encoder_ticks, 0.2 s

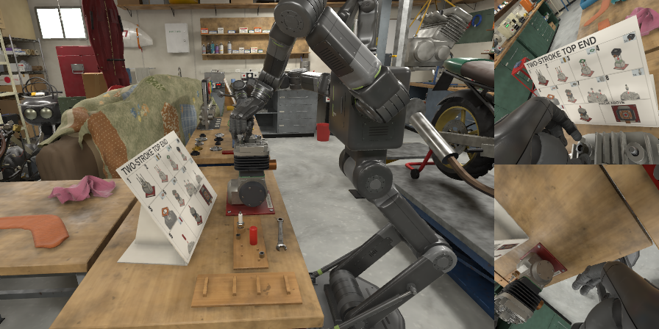R joints 104 71 -110 81 -32 88 -101, 411 -305 264, -26 97 0, 2 1 -100, 66, tips 15 6 124, 24 87 125, 6 88 126, -10 40 66, -21 39 59. L joints 136 14 -124 120 88 -75 130, 411 72 256, 2 -1 -100, -85 -53 -1, 9, tips 15 -29 124, 15 -64 125, 6 -43 74, -10 -41 65, -22 -40 59. Torso joints 296. Base. Camera 364 1035 499, 3 -94 -33, -100 -3 -2
3227,2851,793,2973,1684,3053,895,66,15,6,124,24,87,125,6,88,126,-10,40,66,-21,39,59,3598,2205,639,3414,3049,1191,3528,9,15,-29,124,15,-64,125,6,-43,74,-10,-41,65,-22,-40,59,296,0,0,2048

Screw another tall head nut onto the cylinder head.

3229,2851,794,2977,1683,3052,900,66,14,6,125,24,87,125,6,88,125,-10,40,65,-21,39,59,3512,2151,701,3273,3204,988,3747,8,15,-31,124,15,-64,125,6,-43,74,-10,-41,65,-21,-40,59,295,0,0,2048
